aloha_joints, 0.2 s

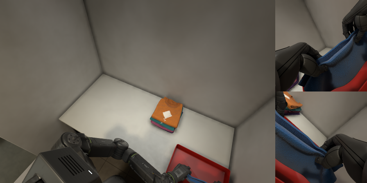R joints 69 68 -87 98 75 -24 6, 575 -286 163, 21 12 -97, 85 47 24, 5, tips 13 33 104, 17 50 104, 4 50 105, -11 47 102, -24 48 92. L joints 38 -5 -71 92 -26 -80 86, 509 -164 163, 47 -26 -85, -88 -15 -44, 3, tips 14 -32 104, 17 -48 106, 4 -47 104, -11 -42 102, -24 -43 92. Torso joints 780. Base. Camera 212 -132 1069, 35 52 -78, 83 -56 -1
[0.658, -0.086, -1.233, 1.598, -0.448, -1.401, 1.498, 0.04, 0.014, -0.032, 0.104, 0.017, -0.048, 0.106, 0.004, -0.047, 0.104, -0.011, -0.042, 0.102, -0.024, -0.043, 0.092, 1.206, 1.183, -1.510, 1.715, 1.301, -0.427, 0.108, 0.06, 0.013, 0.033, 0.104, 0.017, 0.050, 0.104, 0.004, 0.050, 0.105, -0.011, 0.047, 0.102, -0.024, 0.048, 0.092, 0.780, 0.000, 0.000, 0.000]

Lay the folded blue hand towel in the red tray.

[0.613, -0.117, -1.252, 1.531, -0.493, -1.408, 1.572, 0.00, 0.016, -0.053, 0.095, 0.017, -0.035, 0.100, 0.004, -0.043, 0.102, -0.011, -0.042, 0.102, -0.023, -0.043, 0.092, 1.163, 1.175, -1.532, 1.689, 1.283, -0.380, 0.101, 0.00, 0.015, 0.051, 0.095, 0.017, 0.041, 0.101, 0.004, 0.046, 0.103, -0.011, 0.047, 0.102, -0.023, 0.047, 0.092, 0.781, 0.000, 0.000, 0.000]
